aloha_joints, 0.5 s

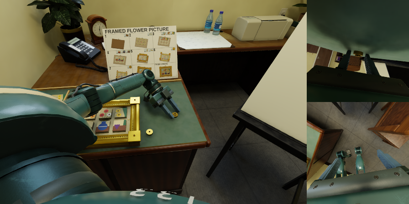R joints 116 50 -92 117 -68 98 -112, 373 -185 1047, 0 0 -100, 0 -100 0, 110. L joints 47 42 -48 54 114 -83 82, 521 252 774, -4 -81 -58, 100 -4 -1, 41. Torso joints 340. Base. Head 37 43. Camera 95 50 1273, 58 44 -68, 61 -80 0
[0.818, 0.725, -0.844, 0.945, 1.997, -1.452, 1.438, 0.37, 2.016, 0.867, -1.614, 2.033, -1.179, 1.705, -1.955, 1.00, 0.340, 0.000, 0.000, 0.000, 0.650, 0.750]

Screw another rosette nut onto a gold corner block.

[0.818, 0.725, -0.844, 0.945, 1.997, -1.451, 1.438, 0.01, 2.016, 0.867, -1.614, 2.034, -1.179, 1.705, -1.955, 1.00, 0.340, 0.000, 0.000, 0.000, 0.648, 0.750]
